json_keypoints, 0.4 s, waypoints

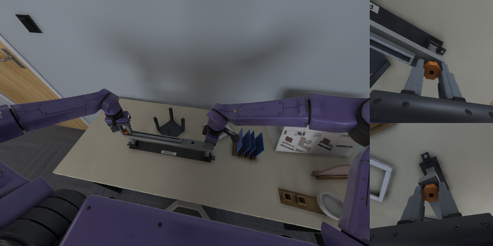R 434 -56 161, -1 0 -100, -97 23 1, 28. L 435 383 161, 0 0 -100, -31 95 0, 28. Base. Camera 124 14 708, 60 11 -79, 18 -98 0
{"right": {"points": [435.4, -56.2, 281.0, 457.9, -61.8, 160.8, 410.9, -50.5, 161.1]}, "left": {"points": [435.4, 383.0, 281.1, 427.5, 406.0, 161.1, 442.5, 360.1, 161.0]}, "base": [0.0, 0.0, 0.000]}

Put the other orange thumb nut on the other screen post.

{"right": {"points": [433.9, -56.6, 280.7, 465.2, -54.8, 160.6, 402.0, -58.6, 160.8]}, "left": {"points": [434.7, 382.3, 281.8, 417.0, 408.7, 161.8, 453.3, 356.7, 161.8]}}
